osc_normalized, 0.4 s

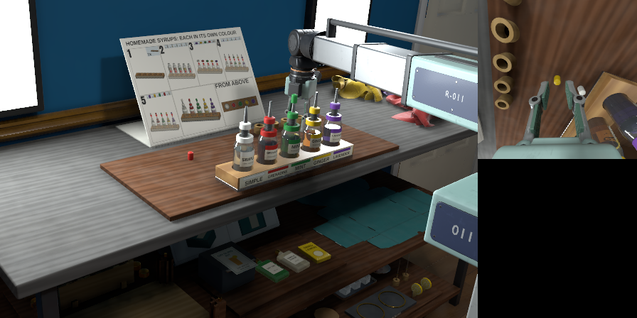R -211 -761 61, 0 0 -100, -33 94 0, 30. Base. Camera 900 277 588, -60 -69 -39, -77 64 5

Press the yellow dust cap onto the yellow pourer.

[0.001, 0.000, -0.138, 0.000, 0.000, 0.000, 0.38, 0.000, 0.000, 0.000]
